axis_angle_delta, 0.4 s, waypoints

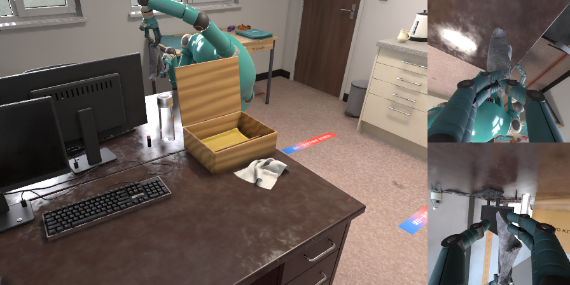R 474 33 167, 71 64 -29, -70 70 -15, 29, tips 0 -23 146, 12 22 147, -12 23 147. L 530 146 378, -21 -11 -97, 46 -89 1, 0, tips 0 8 145, 12 -3 146, -12 -3 147. Base. Camera 1264 1796 810, -48 -71 -51, -83 56 1

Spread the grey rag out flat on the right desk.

right position: -0.1 2.2 0.6; rotation: -0.18 -0.63 -0.76 9.1; gripper: 2.9; thumb: 0.0 0.0 0.0; index: 0.0 0.1 0.0; middle: 0.0 0.0 0.0
left position: 0.0 -0.1 0.0; thumb: 0.0 -1.5 -0.7; index: 0.0 1.2 -0.6; middle: 0.0 1.3 -0.6
